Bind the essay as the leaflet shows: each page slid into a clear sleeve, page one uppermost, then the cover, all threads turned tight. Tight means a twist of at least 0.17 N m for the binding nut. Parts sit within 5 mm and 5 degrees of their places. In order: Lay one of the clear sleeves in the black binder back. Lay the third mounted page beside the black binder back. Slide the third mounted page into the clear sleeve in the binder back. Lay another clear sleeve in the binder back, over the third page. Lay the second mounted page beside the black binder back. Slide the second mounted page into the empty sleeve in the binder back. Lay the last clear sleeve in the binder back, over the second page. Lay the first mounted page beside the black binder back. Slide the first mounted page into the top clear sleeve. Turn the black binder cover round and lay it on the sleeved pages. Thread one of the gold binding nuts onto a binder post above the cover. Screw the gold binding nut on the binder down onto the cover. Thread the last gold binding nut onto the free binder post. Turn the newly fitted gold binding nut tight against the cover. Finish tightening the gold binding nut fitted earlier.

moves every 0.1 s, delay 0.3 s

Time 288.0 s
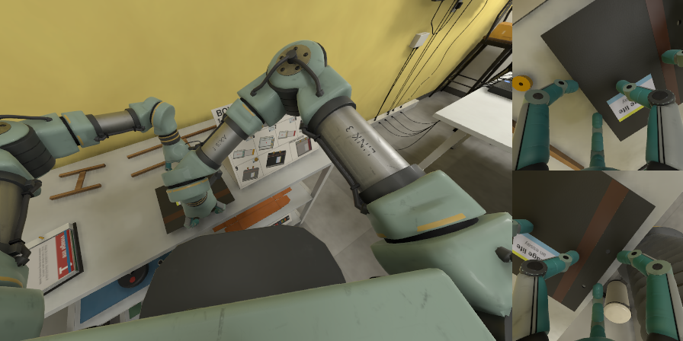C551 R461620312488597520551524417064t500460646i535521647m465521646e521527325 L440620346513597480551476417064t500540646i535479647m465479646e395546301 E492551

R520472503501476500500e534478502 L498473476500476500500m500505500
R520473504500476501500e536481502 L499474475499476499500
R519474505500476501500i500495500m501495500 L500474475499476499500
R517474505500476501500 L501474474499476499500i500504500
R516473506500475500500 L502474473499476500500
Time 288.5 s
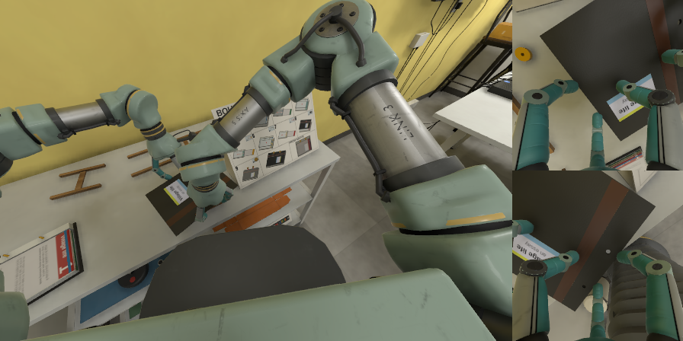C551 R468608312482597516573524435065t500460646i535521647m465521647e533515325 L438608339518597485573477435064t500540646i535480646m465480647e386540294 E492551

R514473506500475500500 L502474472499476500500
R513473506500475501500i499496499 L504474472499476500500
R512474506500476501500 L505474472499476499500i500505500
R512474506500476501500 L506474472499476499500
R510474506500475501500 L507474471500476499500m501505499
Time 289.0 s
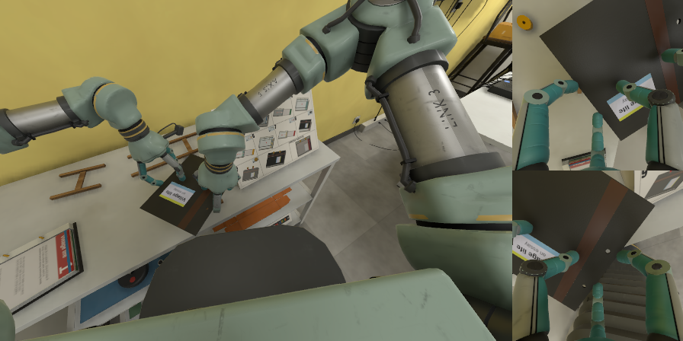C551 R475598314478597509590523463064t500460646i535520647m465520647e546508325 L438598330522597491590477463064t500540646i535479646m465480647e377538284 E492551

R509473506500475501500m501495499 L508474470500475500500
R507473506501475501500 L510474470500476500500
R506473506501475501500 L511474470499476500500i499505500
R505474506500476501500 L512475472499476499500
R504475505500477501500i500495500 L512475473500477499500
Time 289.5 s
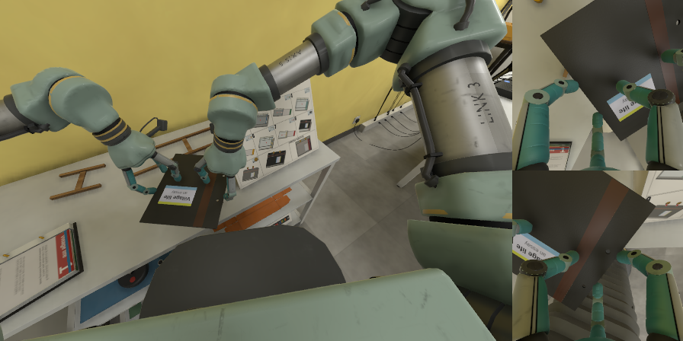C551 R479589317476597501597524495064t500460646i535520646m465520647e557504324 L439588319524597499597476495064t500540646i535480647m466480646e371535276 E492551

R503478504500479500500 L512478476500480499500
R501481502500483500500m501494499 L511482480500484500500
R500486501500488500500i499495500 L509487486500489500500
L506492492500493500500m500504500
R500495499500497501500m500495500
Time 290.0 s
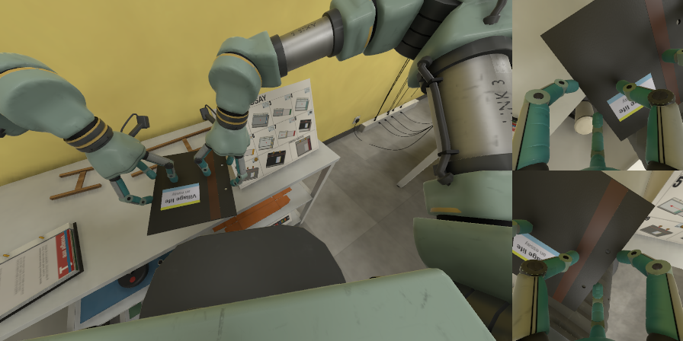C551 R482579319477597494594524525064t500460646i535520647m465520647e563503323 L443579309523597507594476525064t500540646i535480647m466480646e369532271 E492551

Li499504499
hold
hold
Ri500496499 Li499504499
B500500502
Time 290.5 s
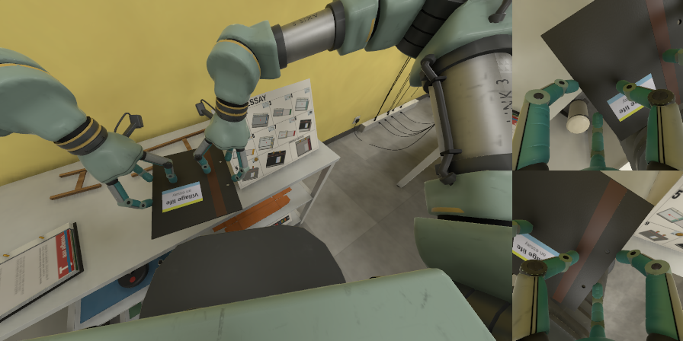C551 R482577320478597492591524533064t500460646i534520647m465520647e563502323 L444577306522597508591476533064t500540646i535480647m465480647e369531270 E492551

B500501505
B501501508
B501501511
Rm501495499 B501501513
Ri500497500 B500502515
B501502516
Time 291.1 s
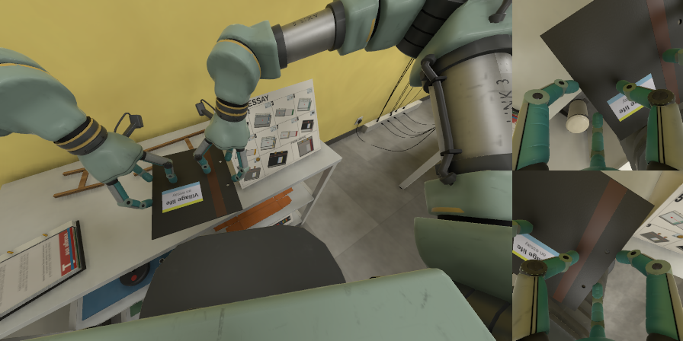C551 R482577320477597492591524533064t500460646i534519646m465520647e564502322 L444577306522597508591476533064t500540646i534480646m465480647e369531271 E492551

Li500504500 B501502517
Rm501495500 B501502517
B501502518
B501502517
B501502516
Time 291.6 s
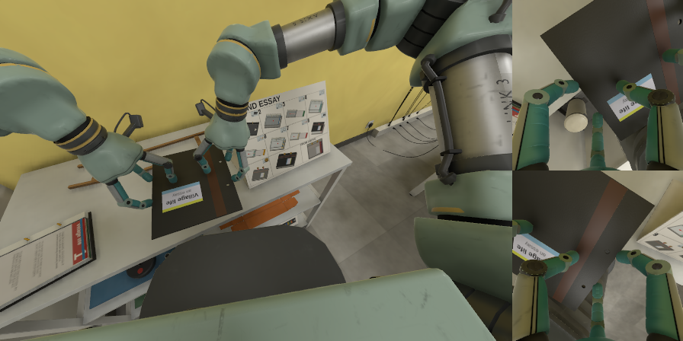C551 R482577320477597492591524533064t500460646i535520646m465520646e564502322 L444577306522597508591476533064t500540646i535480646m465480647e369531271 E492551

B500501515
B500501513
B501501511
Ri500497500 B501501508
Li499504500 B500501506
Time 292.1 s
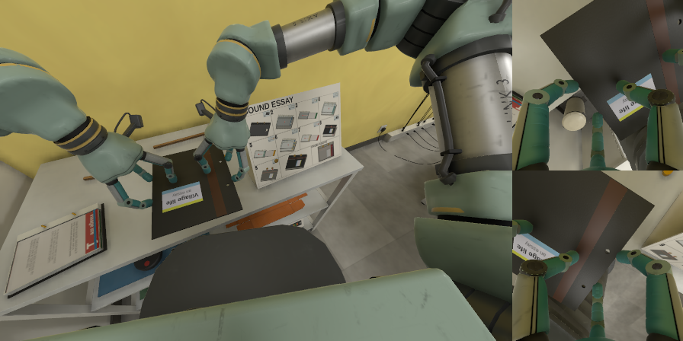C551 R482577320478597492591524533064t500460646i535520647m465520647e564502322 L444577306522597508591476533064t500540646i535480646m465480647e369531271 E492551

R499499498
B500501506
B501501515
B502503530
Rm501495499 B503505544
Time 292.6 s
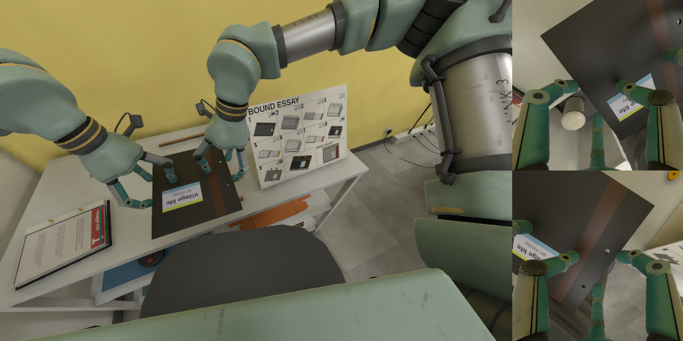C551 R482577320478597492591524533064t500460646i535520647m465520647e564502322 L444577306522597508591476533064t500540646i535480647m465480647e369531270 E492551

B503507556
B503507566
Rm501495499 B503508573
Lm501505499 B503509577
L503498499 B504509578
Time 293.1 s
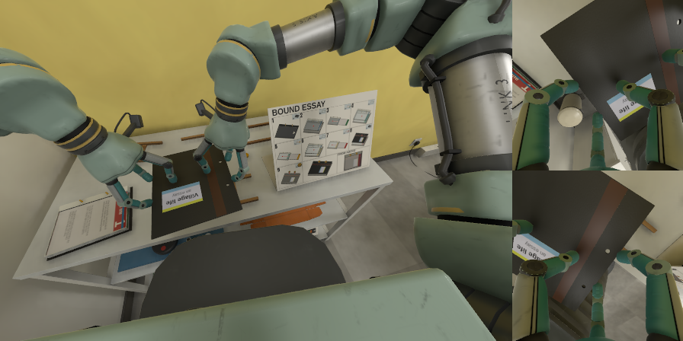C551 R482577320477597492591524533064t500460646i535520647m465520647e566502321 L444577306522597508591476533064t500540646i535480647m465480647e370531273 E492551

B504509576
B503508571
Ri499497499 B503507563
Lm500504500 B502506552
B502505540
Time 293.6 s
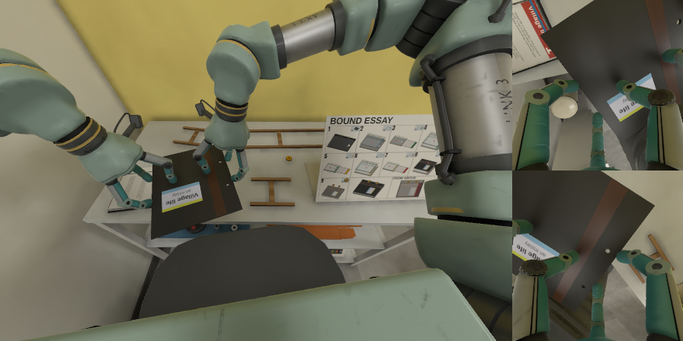C551 R482577320478597492591524533064t500460646i535520647m466520646e566502321 L444577306522597508591476533064t500540646i535480647m466480646e370531273 E492551

Rm501495500 B501503526
B501501512
B501500508
Ri499497500 B502501516
Li499505499 B503501529
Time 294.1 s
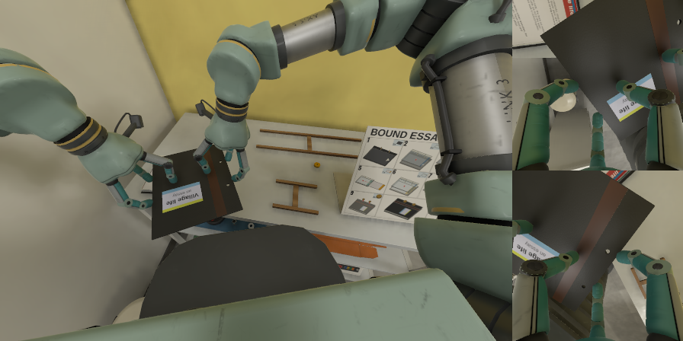C551 R482577320478597492591524533064t500460646i534520646m465520646e565502322 L444577306523597508591476533064t500540646i535480647m465480647e370531271 E492551

B505502542
Ri500497500 B506503553
Li499504499 B507504562
B508504570
B508504576
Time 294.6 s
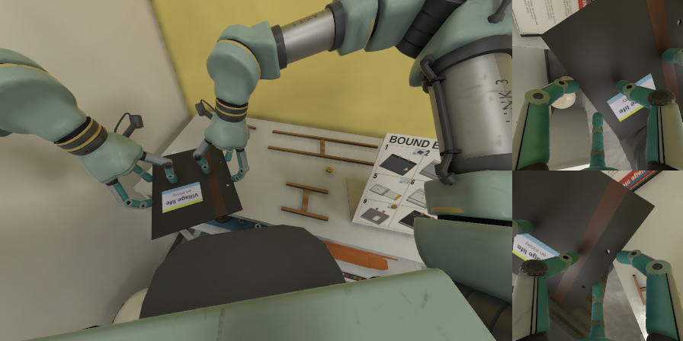C551 R482577320477597492591524533064t500460646i534520646m465520647e565502321 L443577306522597508591476533063t500540646i534480646m465480647e369531273 E492551

B509504580
Li500504500 B509505581
B509505580
B508504577
Ri500497500m502494499 B508504573
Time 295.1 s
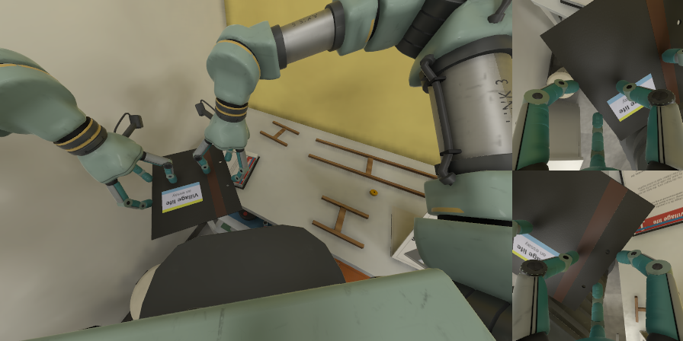C551 R482577320477597492591524533064t500460646i534520646m465520647e566502320 L444577306522597508591476533063t500540646i534480646m465480647e370531274 E492551

B507504566
B506503556
R500498498 B505502546
B504502535
Li499504500 B503501522
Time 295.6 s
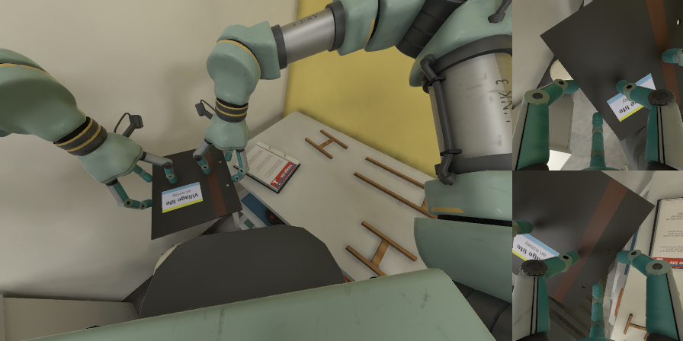C551 R482577320478597492591524533064t500460646i535520647m466520647e566502321 L444577306522597508591476533064t500540646i535480646m465480647e370531273 E492551

B501500510
Ri500497500
hold
hold
hold
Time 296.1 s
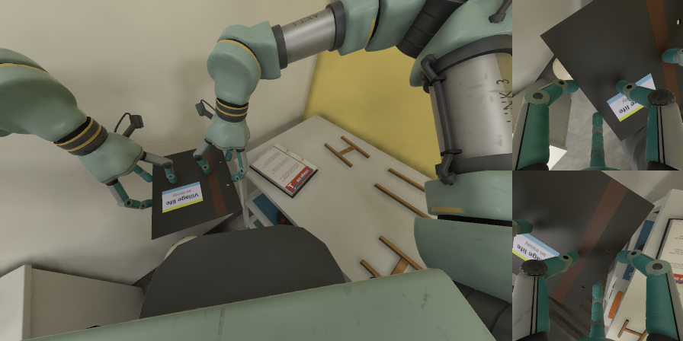C551 R482577320478597492591524533064t500460646i535520647m466520646e564502322 L444577306522597508591476533064t500540646i535480647m465480647e369531270 E492551

hold
R509505507500498500500m501494499 L510505504500498500500
R518511515500496500500 L520511510500496500500
R529519526500494500500m501495500 L532519517500494500500
R535524533500492501500i499498500 L541524524501492500500i499504500
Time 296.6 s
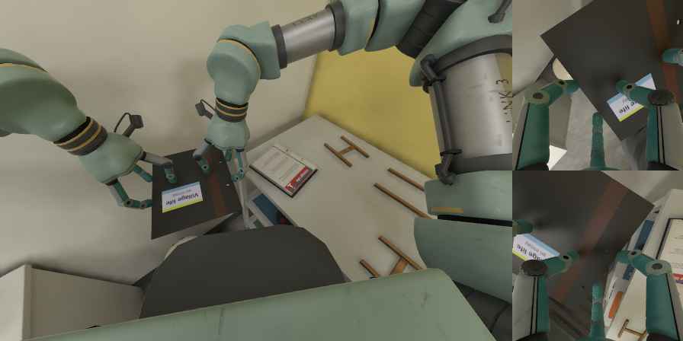C551 R482577320477597492591524533064t500460646i535520647m466520646e563502323 L444577306522597508591476533064t500540646i535480647m465480647e369531270 E492551

R539527538500491501500 L546527527501491500500
R540529539501490500500 L548529527501490500500
R540529539501490500500 L549529527501490500500
R541530538501489500500m501497499 L549529527501489500500
R541529539500489500500i499499500 L550529528501489499500i499502499m501502500
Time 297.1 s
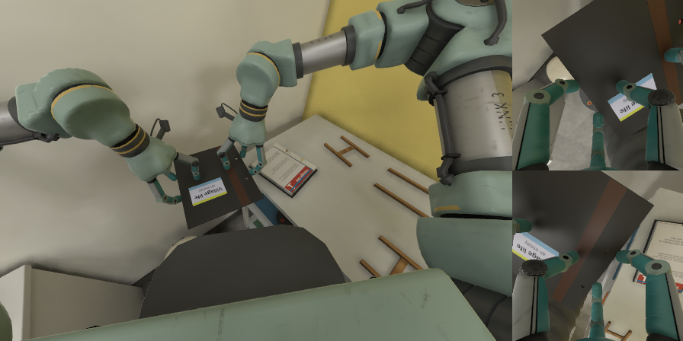C551 R493586331478597489588524542063t500460646i535519647m465519647e572509324 L456586314521597510588477542063t500540646i534481647m465481647e377534283 E492551

R541530539500489500500 L550530529501489499500
R541530539500490500500m500497500 L550530529501490499500
R540530539501490500500i500499500m500497500 L550530529501490500500i500502500
R540530539501490500500 L550530528501490500500
R540530538501489500500m501497500 L549530528502490500500i500501500
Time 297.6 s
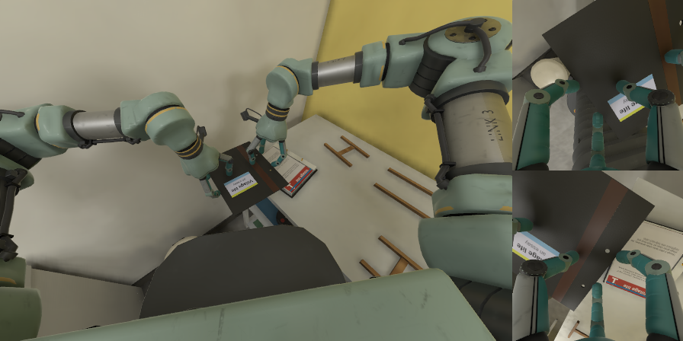C551 R510598348480597487581524554063t500460646i534520647m465519646e582519326 L475598325519597514580476555063t500540646i534481646m465480647e394541301 E492551

R539529537500489500500i500498500m501498500 L548529528502490500500
R537528535500490500500 L546528526502490500500
R531524530500492500500 L539523522501491500500
R524519523501494500500 L531518517501493499500
R514510513501496500500 L519510511
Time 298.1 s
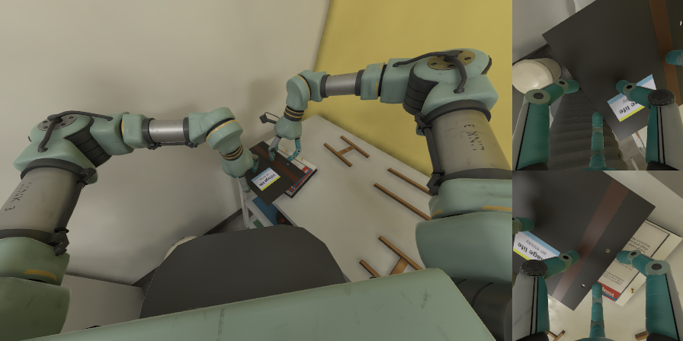C551 R526611364481597484572524565064t500460646i534520647m465520647e585529326 L495611337517597517572476565063t500540646i534481647m466480647e415550312 E492551

R506504505
Lm500503499
Rm501498499 Li500500499
Ri500497499
hold
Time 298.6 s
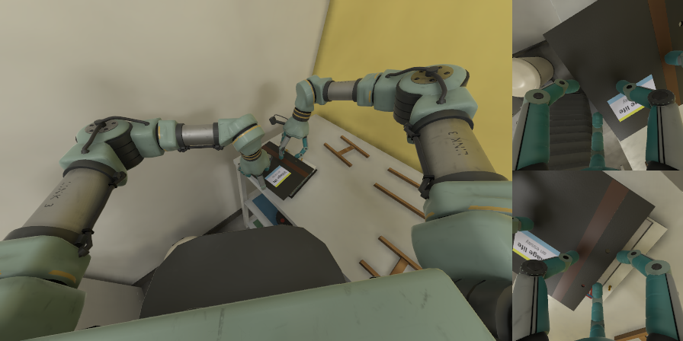C551 R534617372482597484567524570064t500460646i535520647m465520647e584535328 L505617343516597518567476570063t500540646i534481647m465480647e427555315 E492551

R502500502 L503500503i500501500
R508502509499499500500m500499500 L510502509500499500500i500501501
R515504516499498499500 L517504516499498500500
R520506521 L523506521m501503500
R519508521499498500500 L522507521
R515511515i499498500m499499500 L517510516500499500500
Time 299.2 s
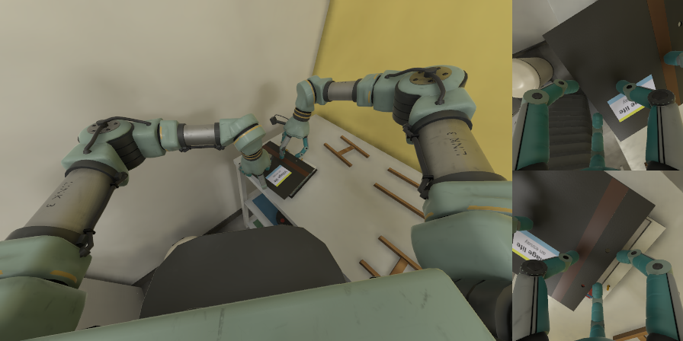C551 R535617373483597484567524570063t500460646i535520646m466519646e584536328 L506618344516597519567475570064t500540646i534480646m465480646e429556316 E492551

R508510508 L509509509
hold
R500501499 L501501500
L500499499
Rm499500501 Li501500500
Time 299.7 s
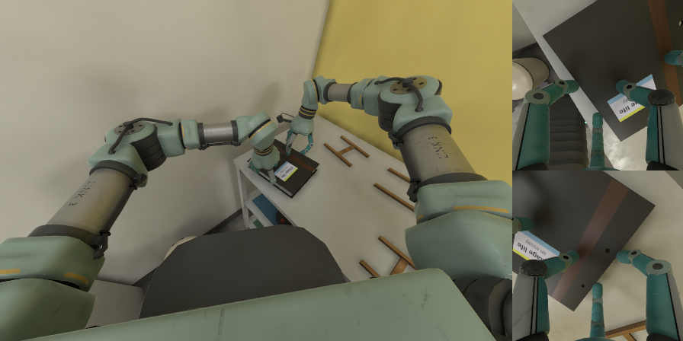C551 R542622381483597482565525571064t500460646i535520646m466520646e579542329 L514622351515597518566477572064t500540646i534480647m465480646e439558317 E492551

Ri499498500 Lm501504500
hold
R499499498m500499500 L500499499m502504500
R499500498 L500500499
Lm502503500
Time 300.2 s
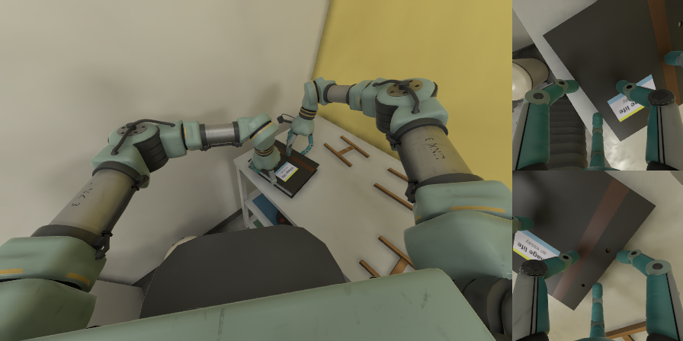C551 R543622381483597482565525572064t500460646i535520647m465520647e579542330 L514622352515597518566476572064t500540646i535480647m465480647e440558317 E492551

R499501498i498497499 L499501500
Rm501499499 L499501499
R499501498 L499501499i499500500
R499501498 L499502499m502503499
R499502497
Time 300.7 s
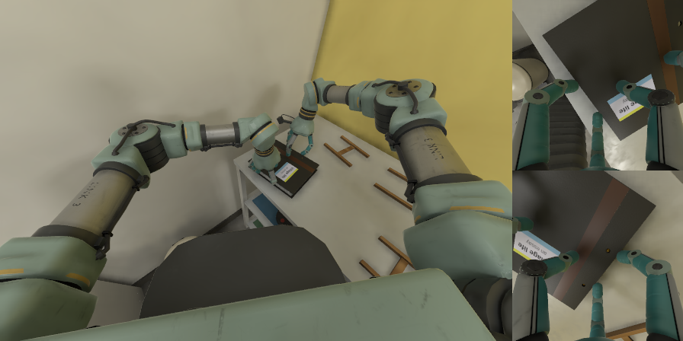C551 R543623382483597482565525572064t500460646i535520646m465520647e579543330 L514623352515597518566476572064t500540646i535480647m465480647e440559317 E492551

Ri499498500m500499500 L499501499
hold
L500499499m501504499
Ri499497500
hold
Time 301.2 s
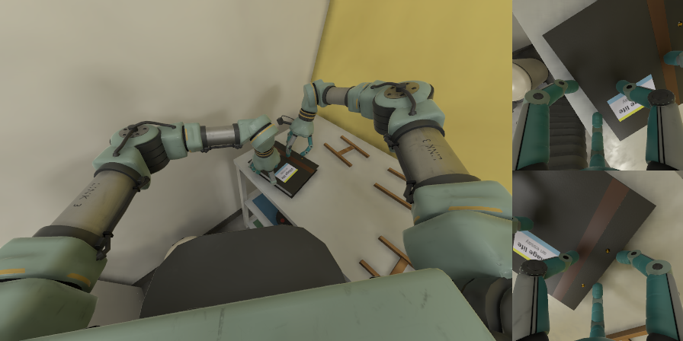C551 R543624382483597482565525571064t500460646i534520646m465520646e578544330 L514624352515597518566476572064t500540646i534480647m466480647e440559317 E492551

hold
R499501498 L499502499
R499504498 L499505499
R499504498500500499500 L499505499
R499502498
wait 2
Rm500499501
